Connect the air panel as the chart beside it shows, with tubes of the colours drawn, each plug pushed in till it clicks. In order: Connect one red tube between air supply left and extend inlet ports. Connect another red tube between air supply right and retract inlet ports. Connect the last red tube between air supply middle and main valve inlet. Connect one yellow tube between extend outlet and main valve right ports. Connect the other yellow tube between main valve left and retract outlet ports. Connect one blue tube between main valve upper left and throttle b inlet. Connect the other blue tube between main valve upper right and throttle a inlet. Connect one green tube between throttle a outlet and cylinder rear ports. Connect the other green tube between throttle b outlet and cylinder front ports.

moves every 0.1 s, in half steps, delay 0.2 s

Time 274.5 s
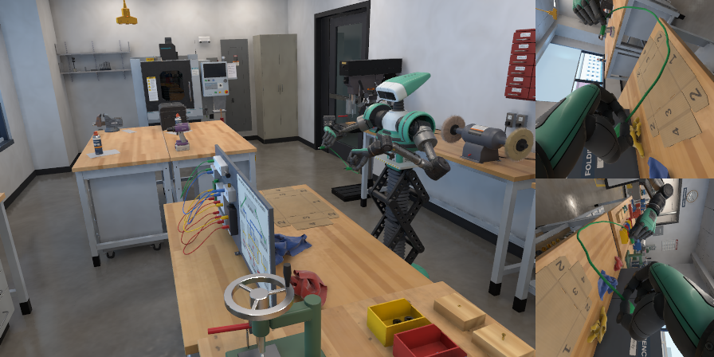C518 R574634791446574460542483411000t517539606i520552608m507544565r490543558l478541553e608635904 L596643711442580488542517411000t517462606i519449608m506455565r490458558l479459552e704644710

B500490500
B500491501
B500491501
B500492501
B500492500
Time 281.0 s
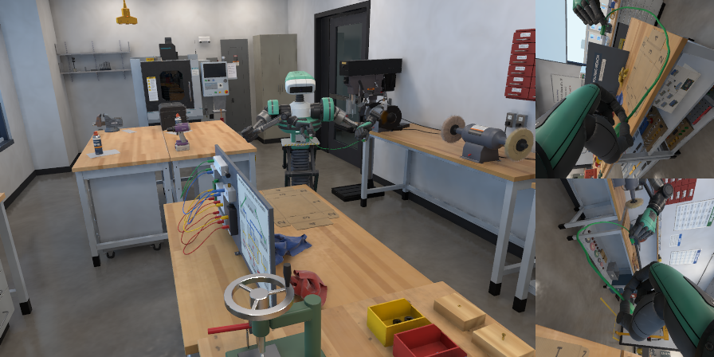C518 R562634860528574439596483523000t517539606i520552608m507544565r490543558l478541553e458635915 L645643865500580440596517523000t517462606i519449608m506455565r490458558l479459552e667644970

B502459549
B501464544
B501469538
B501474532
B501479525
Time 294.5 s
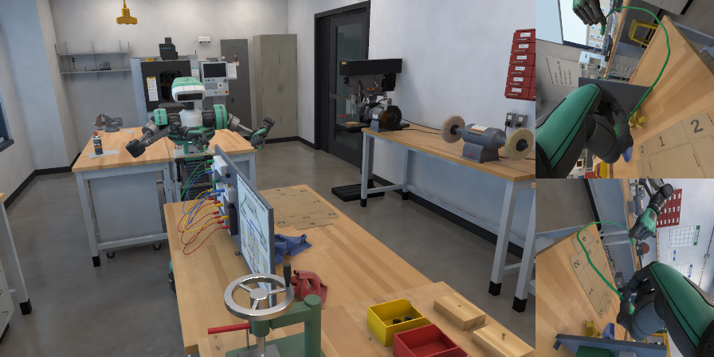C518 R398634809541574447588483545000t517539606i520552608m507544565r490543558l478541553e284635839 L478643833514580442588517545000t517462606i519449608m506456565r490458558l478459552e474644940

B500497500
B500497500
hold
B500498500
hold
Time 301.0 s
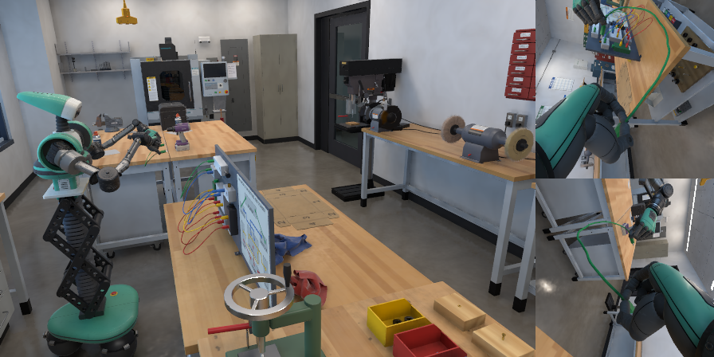C518 R337634793553574541456483588000t517539606i520552608m507544565r490543558l478541553e306635680 L312643874558580514456517588000t517462606i519449608m506456565r490458558l478459552e205644871

hold
hold
hold
B501492500
B504479500
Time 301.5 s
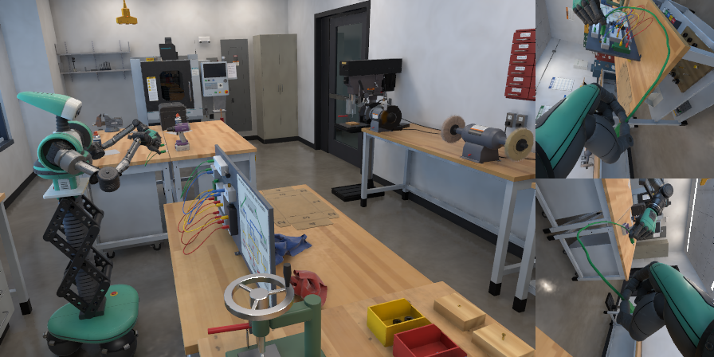C518 R337634794553574541456483588000t517539606i520552608m507544565r490543558l478541553e306635680 L312643874558580514456517588000t517462606i519449608m506456565r490458558l478459552e205644871

B507462500
B509450500
B510442500
B510439500
B510442500
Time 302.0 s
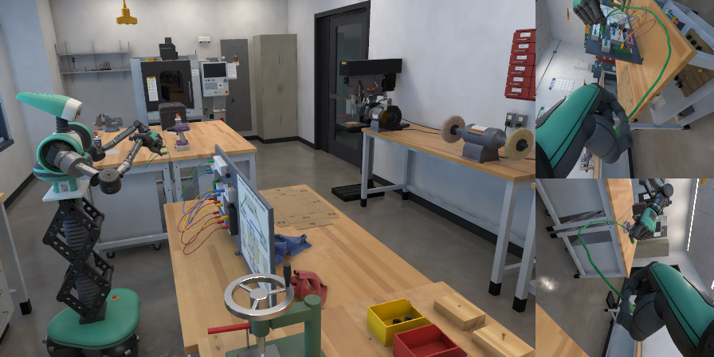C518 R345634777553574541456483588000t517539606i520552608m507544565r490543558l478541553e314635663 L321643857558580513456517588000t517462606i519449608m506456565r490458558l478459552e214644854

B509450500
B507462500
B504476500
hold
hold
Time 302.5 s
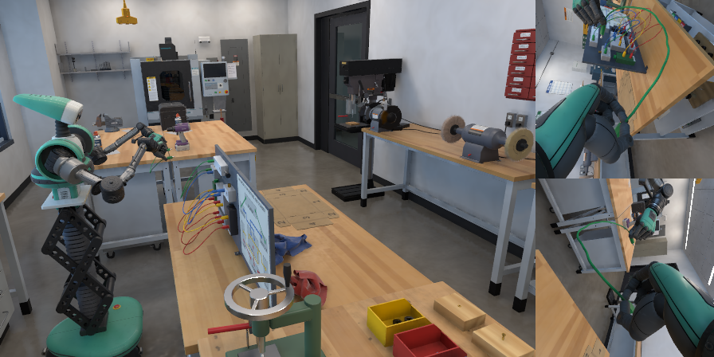C518 R357634755553574541456482588000t517539606i520552608m507544565r490543558l478541553e325635643 L332643835558581514456516588000t517462606i519449608m506456565r490458558l478459552e224644834

B500501500
B500499500
B500497500
B500496500
B501495500
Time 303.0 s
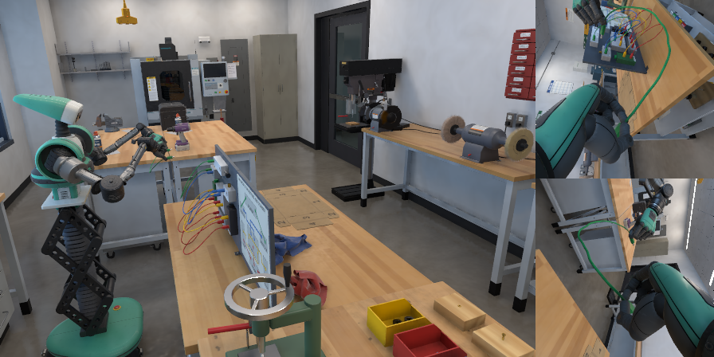C518 R356634756553574541456483588000t517539606i520552608m507544565r490543558l478541553e325635642 L332644836558580514456517588000t517462606i519449608m506456565r490458558l478459552e225644833

B501495500
B501495500
B501495500
B501494500
B501493500
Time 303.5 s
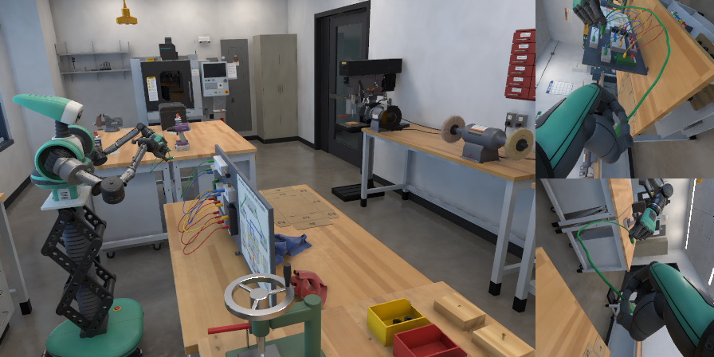C518 R357634753553574541456483588000t517539606i520552608m507544565r490543558l478541553e326635640 L333643833558580514456517588000t517462606i519449608m506456565r490458558l478459552e226644831

B501492500
B502492500
B502492500
B502491500
B501491500
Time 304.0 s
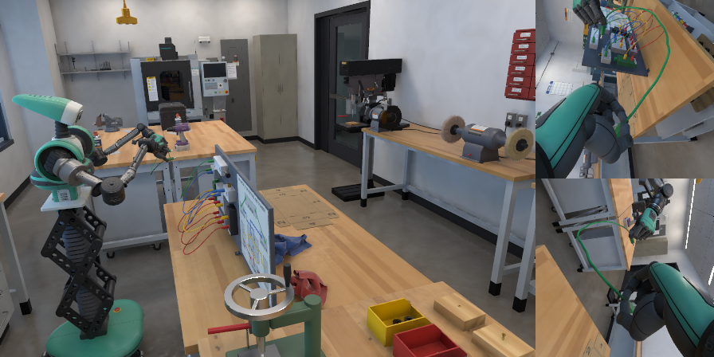C518 R359634750553574541456483588000t517539606i520552608m507544565r490543558l478541553e328635636 L335643830558580514456517588000t517462606i519449608m506456565r490458558l478459552e228644827

B501490500
B502490500
B502489500
B502489500
B502489500
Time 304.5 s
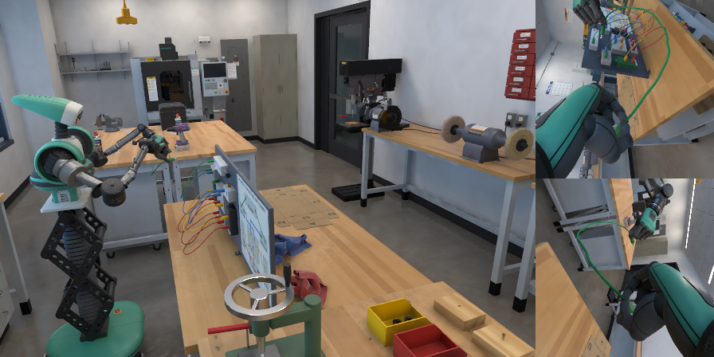C518 R361634745553574541456483588000t517539606i520552608m507544565r490543558l478541553e330635632 L337643825558580514456517588000t517462606i519449608m506456565r490458558l478459552e230644823

B502489500
B502489500
B502489500
B502488500
B502488500
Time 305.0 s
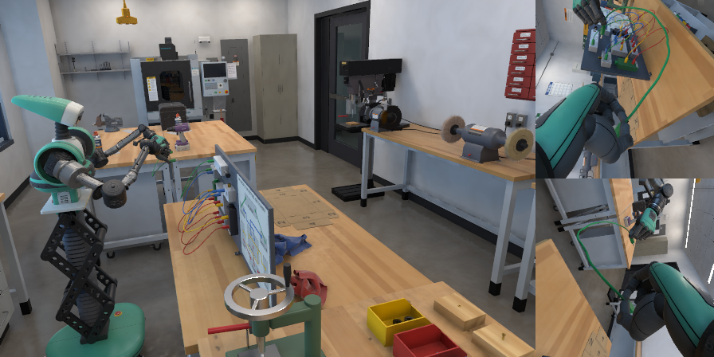C518 R364634740553574541456483588000t517539606i520552608m507544565r490543558l478541553e333635627 L340643820558580514456517588000t517462606i519449608m506456565r490458558l478459552e233644818

B502488500
B502489500
B502488500
B502488500
B502488500
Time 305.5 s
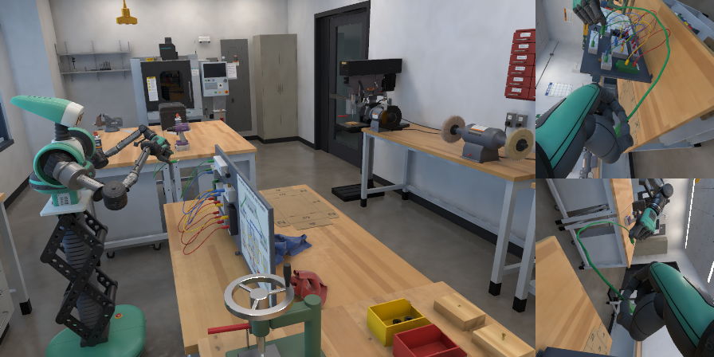C518 R367634735553574541456483588000t517539606i520552608m507544565r490543558l478541553e336635621 L342643815558580514456517588000t517462606i519449608m506456565r490458558l478459552e235644812

B502489500
B502489500
B502489500
B502489500
B502490500
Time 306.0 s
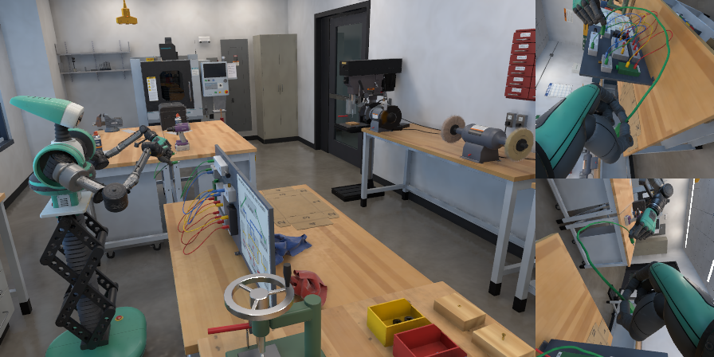C518 R369634730553574541456483588000t517539606i520552608m507544565r490543558l478541553e338635616 L345643810558580514456517588000t517462606i519449608m506456565r490458558l478459552e238644807

B501490500
B501491500
B501491500
B502492500
B502491500
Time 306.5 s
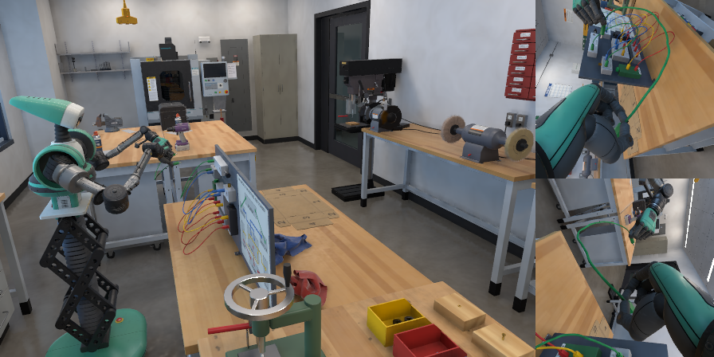C518 R371634725553574541456483588000t517539606i520552608m507544565r490543558l478541553e340635612 L347643805558580514456517588000t517462606i519449608m506456565r490458558l478459552e240644803

B502492500
B501493500
B501494500
B501494500
B501494500
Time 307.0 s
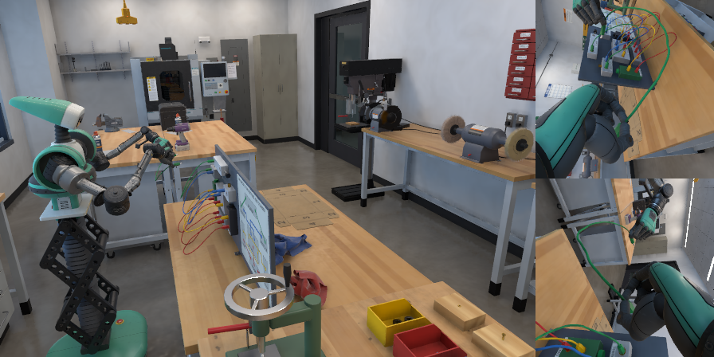C518 R373634722553574541456483588000t517539606i520552608m507544565r490543558l478541553e342635608 L349643802558580514456517588000t517462606i519449608m506456565r490458558l478459552e242644799

B501495500
B501496500
B500497500
B500497500
hold
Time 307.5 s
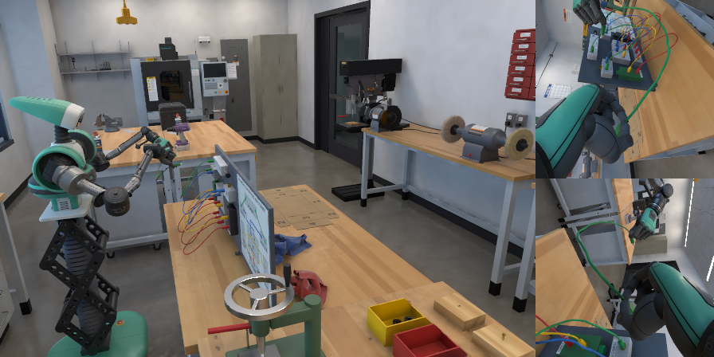C518 R375634720553574541456483588000t517539606i520552608m507544565r490543558l478541553e343635606 L350643800558580514456517588000t517462606i519449608m506456565r490458558l478459552e243644797

B501498500
hold
B501496500
B502487500
B504472500
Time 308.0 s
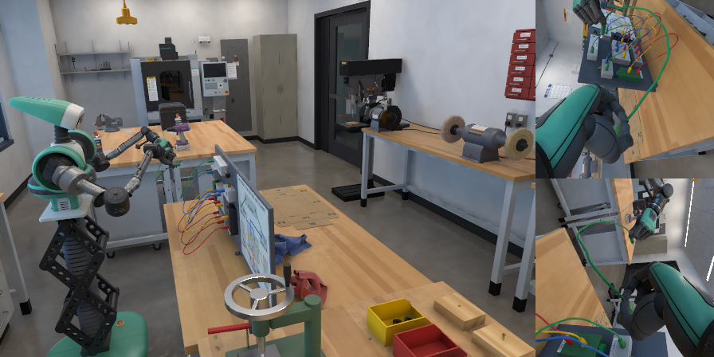C518 R375634719553574541456483588000t517539606i520552608m507544565r490543558l478541553e344635605 L351643799558580514456517588000t517462606i519449608m506456565r490458558l478459552e243644796

B507458500
B509447500
B511439500
B511436500
B511439500
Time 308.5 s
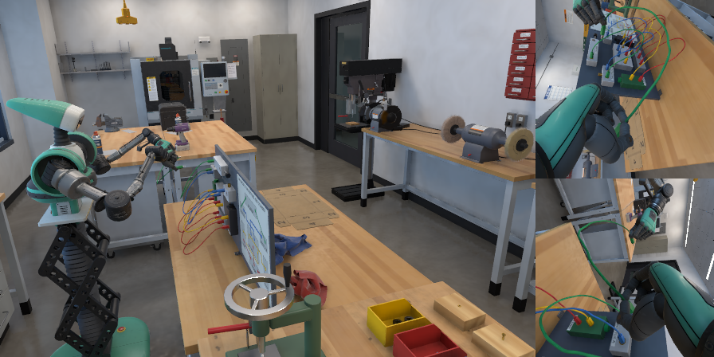C518 R384634700553574541456483588000t517539606i520552608m507544565r490543558l478541553e354635586 L360643780558580514456517588000t517462606i519449608m506456565r490458558l478459552e253644777

B509446500
B507456500
B505469500
B503484500
hold
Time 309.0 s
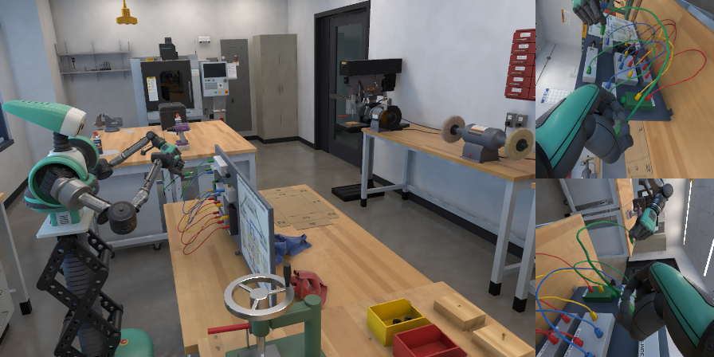C518 R397634676553574541456482588000t517539606i520552608m507544565r490543558l478541553e365635563 L372643756558580514456516588000t517462606i519449608m506456565r490458558l478459552e265644754

hold
hold
hold
hold
B500500500
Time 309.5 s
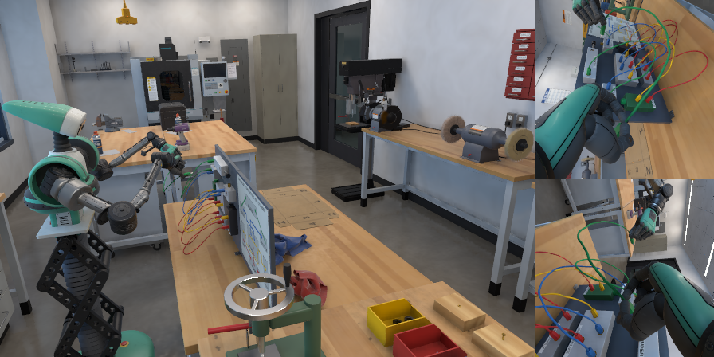C518 R396634677553574541456483588000t517539606i520552608m507544565r490543558l478541553e366635563 L372644757558580513456517588000t517462606i519449608m506456565r490458558l478459552e265644753

hold
hold
hold
hold
hold
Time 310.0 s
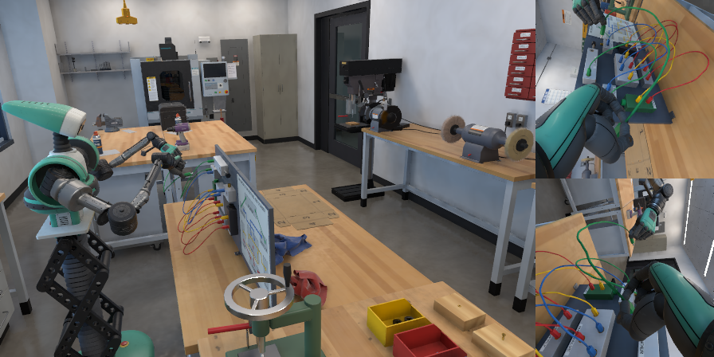C518 R396634676553574541456483588000t517539606i520552608m507544565r490543558l478541553e366635562 L372643756558580514456517588000t517462606i519449608m506456565r490458558l478459552e265644753

hold
hold
hold
hold
hold
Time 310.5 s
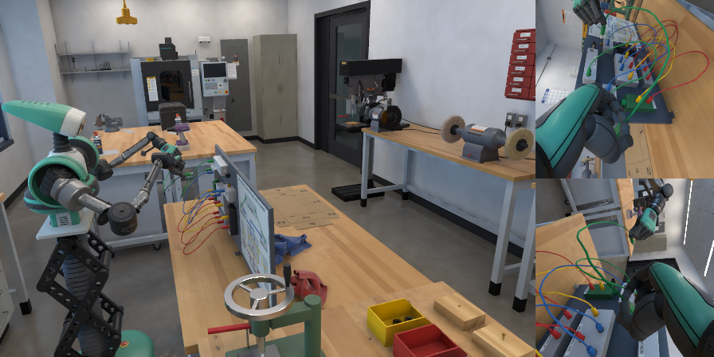C518 R396634676553574541456483588000t517539606i520552608m507544565r490543558l478541553e366635563 L372643756558580514456517588000t517462606i519449608m506456565r490458558l478459552e265644753

hold
R499490502 L508490475
R498480507502502501500 L517480448503502503500
R497468511503502503500 L528468420504504505500
R497462511505502503500 L534460406504504505500
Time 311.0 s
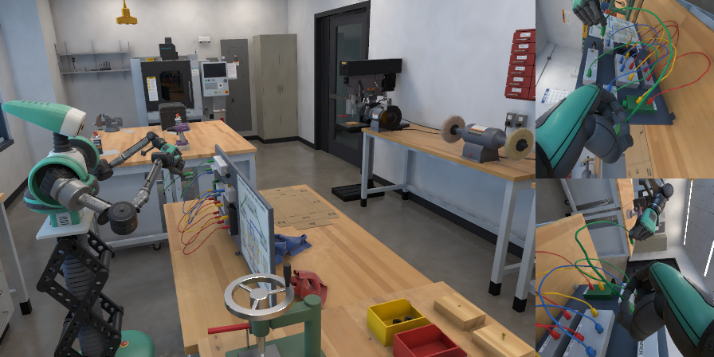C518 R396632677553574541456482588000t517539606i520552608m507544565r490543558l478541553e366634563 L374642751557581514456516588000t517462606i519449608m506456565r490458558l478459552e266643754

R496460509505502503500 L536458397503504503500
R498464507505504503500 L535458395503504503500t501495498i501505497l501499500
R501470502505504503500 L537460394503504503500t501494497i501506496m500500499r500499499l501499499
R506478492505504505500 L542460395503506503500t501493497
R519488472508504506500 L546464396504506505500t502492496i502507495m500499498
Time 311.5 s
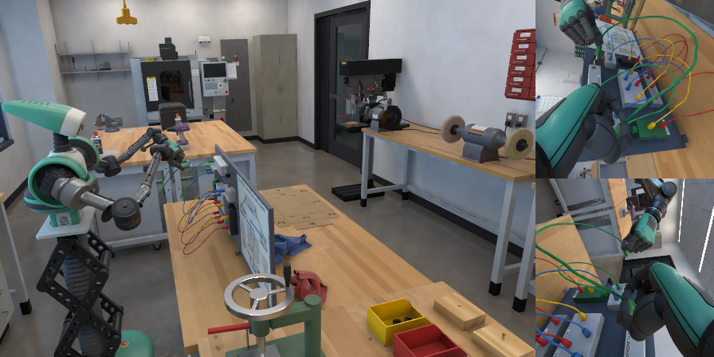C518 R396623679552574543459478588000t517539606i520552608m507544565r490543558l478541553e368632567 L382632726554583515458511590000t517462606i519450608m506456565r490458557l479459552e281639755

R536500449510506508500 L551466399504504505500i502508495r500500499
R548516425513508509500 L555468400503504503500t501494497i501506496
R556530410513508509500 L556470402503504503500t501493497
R558536403511508509500 L555470406501506504500t502492496i502507495
R558536403511508509500 L555472408501504504500i502508495
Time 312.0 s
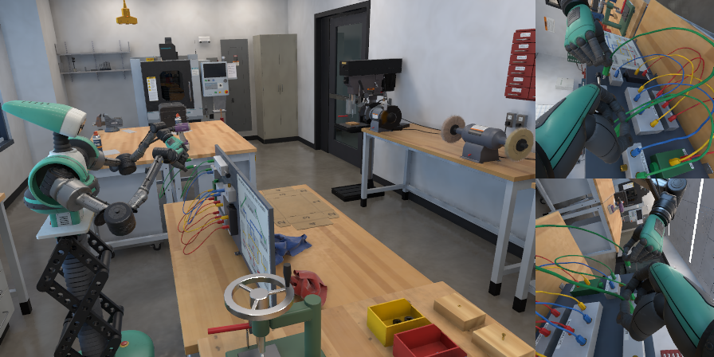C518 R404625665550573547465467588000t517539606i520552608m507544565r490543558l478541553e362635555 L394624701551585515462506592000t517462606i519450608m506455563r490457556l479459551e306635747

R558536403511508509500 L555472408503504503500
R561536404511508509500 L558474409503504503500
R562530410511508509500 L560474415503504503500
R563522420511508509500 L562476423503504503500
R566510432508508506500 L563480435502504501500
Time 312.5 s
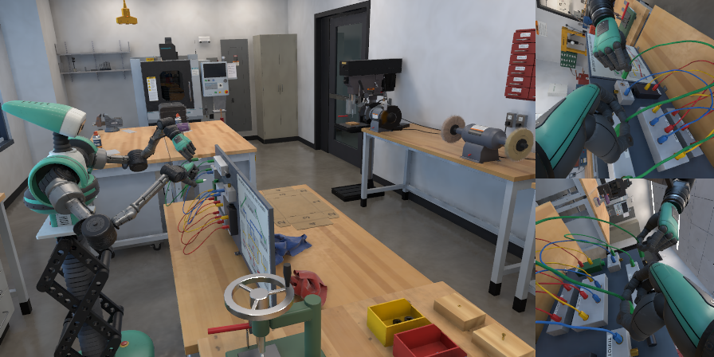C518 R419633641547572551474456586000t517539606i520552608m507544565r490543558l478541553e351638541 L408618678547587516465502594000t517462606i519450608m506455563r490457556l479459551e326626732

R566500445505506505500 L564484447501504502500
R559492457505504503500e513494511 L557488459
R545490469503502503500 L546490471500502500500
R526494482 L527494484
hold
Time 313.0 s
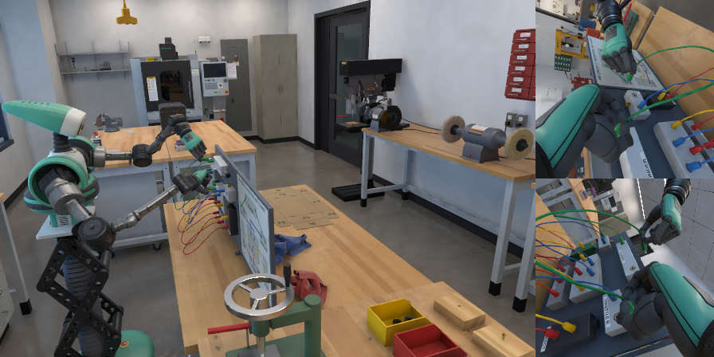C518 R433634627546571553480450584000t517539606i519552608m507544565r490543558l478541553e352638542 L423614665546587516467499595000t517462606i519450608m506455563r490457556l479459551e337616717

Lt501494497i501506496
Lt501496498i501504497
Lm500501501r499500500
Lm500501502r500500501l500500501
hold
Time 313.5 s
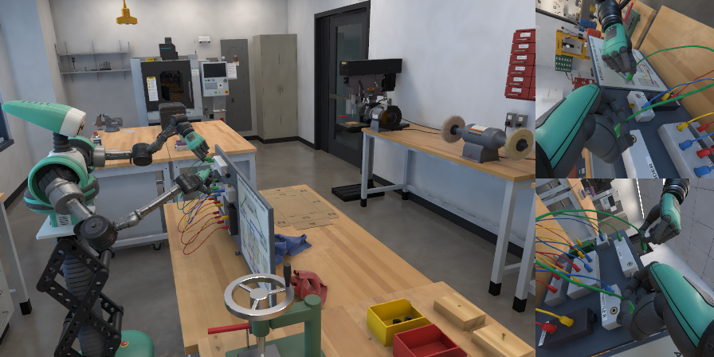C518 R434633627546571553480450584000t517539606i519552608m507544565r490543558l478541553e353638542 L424614664546587516468499595000t517462606i519449608m506455563r490457556l479459551e337615716

hold
hold
hold
R500514515500504500500 L505520503500498500500
R502532529500508500500 L509540504
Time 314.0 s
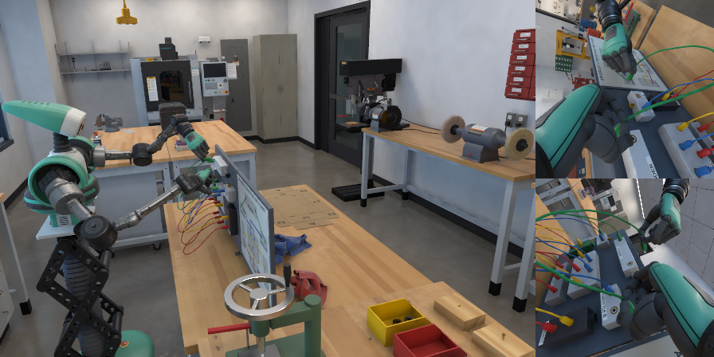C518 R435633627546571553480450584000t517539606i519552608m507544565r490543558l478541553e353638542 L424614664546587516468500595000t517462606i519449608m506456565r490457557l478459552e337615716

R503546541500510500500 L512556505499496498500
R505544540498510501500 L510556508
R503534534498508501500 L508544506
R504522522500506500500 L507528504500498500500
R505510511 L507514502
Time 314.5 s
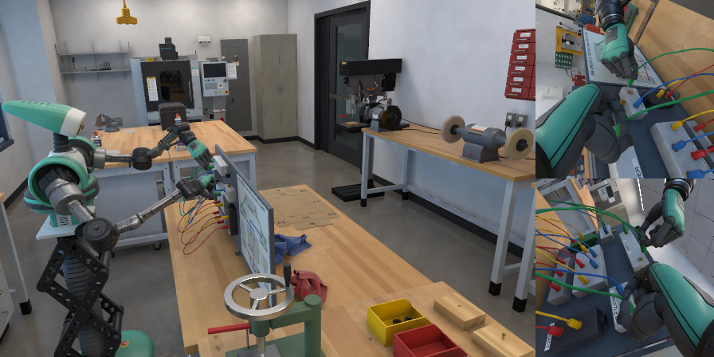C518 R436643636550572549487451586000t517539606i520552608m507544565r490543558l478541553e353642545 L427626665547587517466500594000t517462606i519449608m506456565r490457557l478459552e335622717

R510504506500502500500 L509506502
R512500505 L511500503
R514500506 L514498505
R514500505 L516498506
R514498505 L514500506
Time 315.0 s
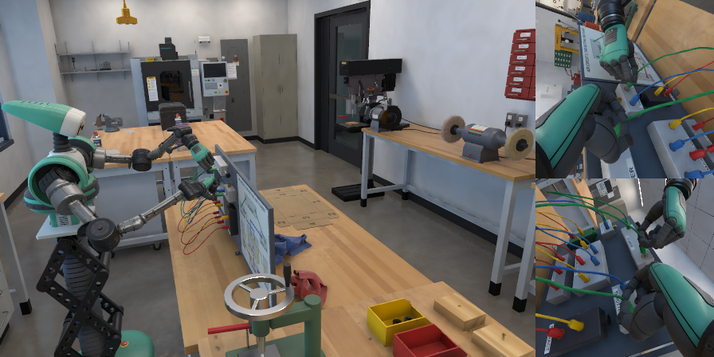C518 R439645637550572548488450586000t517539606i520552608m507544565r490543558l478541553e354643548 L429628666546587518465500594000t517462606i519449608m506456565r490457557l478459552e336622716

hold
R509500502t501505498i501495497m500501499r499500499l500501499 L509502504t501495498i501505497
Rt501506497i501494496 Lt501494498i501506497m500500499r499500499
Rt501507497m500501498r500500498 Lt501493497l500500499
Rt501508497i500493496l500500499 L507502504t501492497i501507496
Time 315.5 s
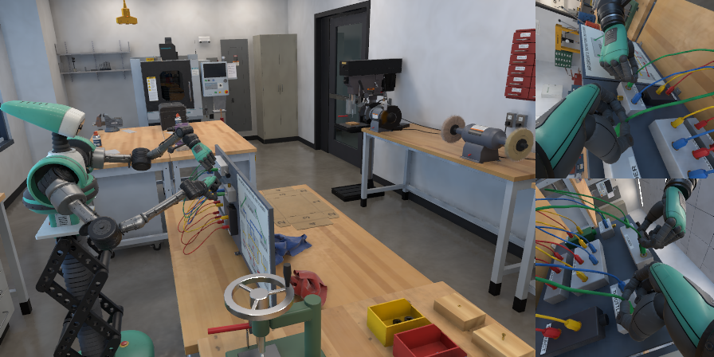C518 R439644637550572548488450586000t517539606i520552608m507545564r490543557l478541552e355643549 L430627666547587518465500594000t517462606i520450607m506456564r490457557l478459552e336621715

Rt501509496i501492495r500501499 Lt501491496m500499499
hold
Lr500499499
hold
hold
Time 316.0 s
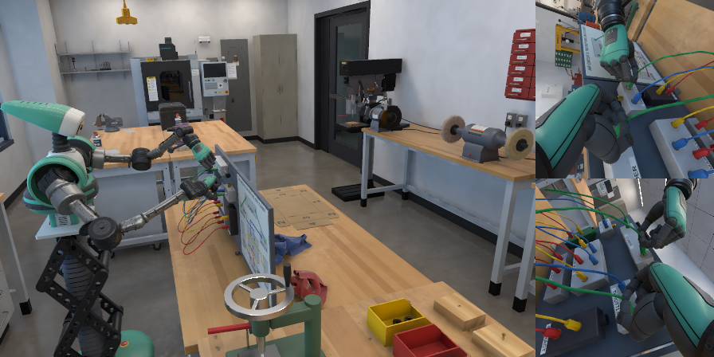C518 R439644637550572548488450586000t517539606i519552608m507545563r490543556l478541551e355643549 L430627666547587518465500594000t517462606i519450607m506455563r489457556l478459551e336621715

hold
hold
R513504503t502510495i502491494 L512504505t502490495i502509494
R518506503t502514492i503487491 L517506508t502486493i503512492
R522508504 L524508510t502486492i503513491
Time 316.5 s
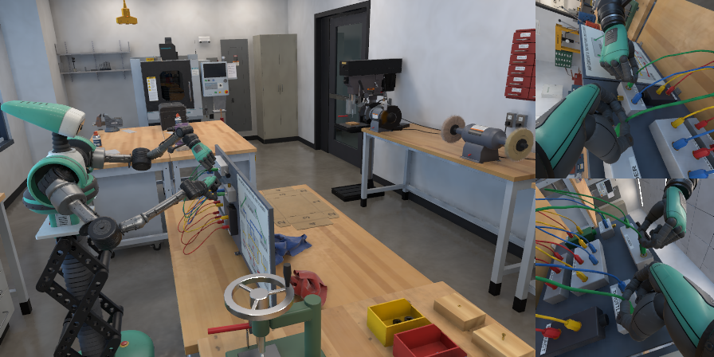C518 R439644637550572548488450586000t517539606i519552608m507545563r490543556l478541551e355643549 L430627666547587518465500594000t517462606i519450607m506455563r490457556l478458551e336621715

R524508506t502514492 L526508511
R527506507 L526508511
R531508506 L531508516
R537510506 L536510517
R539512508500502500500 L538512518
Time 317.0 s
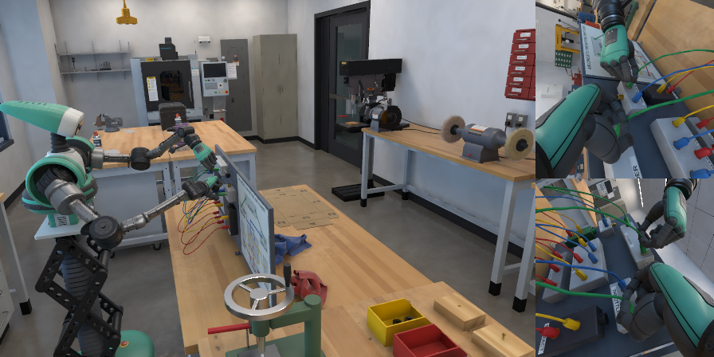C518 R441644638550571549487450586000t518540605i519551606m507545563r490543556l478541551e356643552 L431627667547587518465500594000t518462605i520451606m506455563r490457556l478458551e337620714

R541512507 L540514518
R538512508 L543514519i502511493
R539510506t502514494i502488494
Lt501485494
R530508504 L527508513
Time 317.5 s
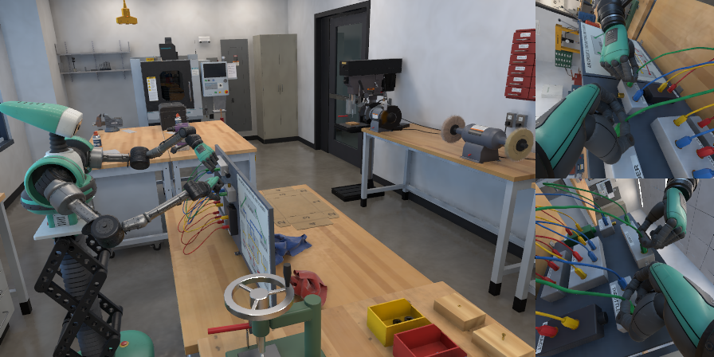C518 R442645638551571549487450586000t518539604i520550606m507545563r490543556l478541551e357643554 L433628667547586518465500594000t518462604i520451606m506455563r490457556l478458551e337619712

R517506502 L517506510
R506504500 L505504505
R498502499i502489493e492492477 L496500501
R493500498e495492481 L494500500
R491498498i502488492 L493498498i502512492
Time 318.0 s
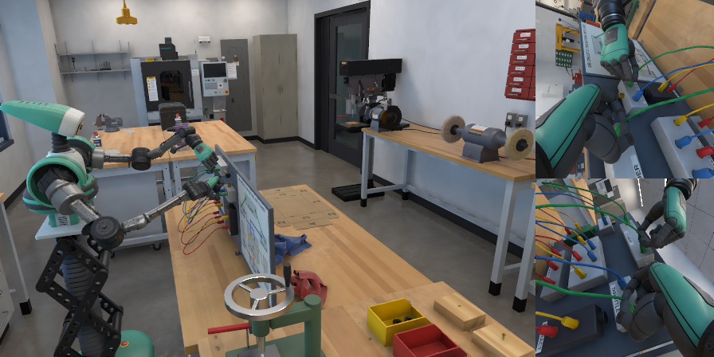C518 R442645638551571548488450586000t518540605i520551607m507545563r490543556l478541551e356643551 L432628667547586518465500594000t518462605i520450607m506455563r490457556l478458551e337621715

L493498498
R494496500t502513493i502489492 Lt501490495i502509494
Rt502514492i502487491 Lt501491496i502508495m500500499
Lt501490495i502510494
Ri502487491 Lt502488493i503511492
